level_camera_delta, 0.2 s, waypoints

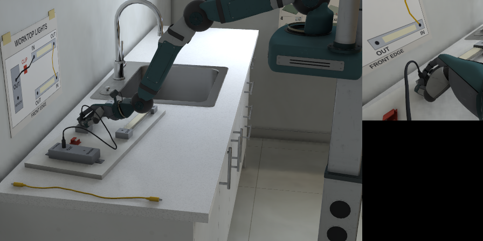R -346 780 1858, -77 48 -42, -46 3 89, 0, tips 20 35 105, 20 56 107, 6 45 63. Base. Camera 818, 0 38 93, 100 0 0

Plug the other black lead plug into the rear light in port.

R501498499500500501500t500516492i502484489m500500500 B500500500
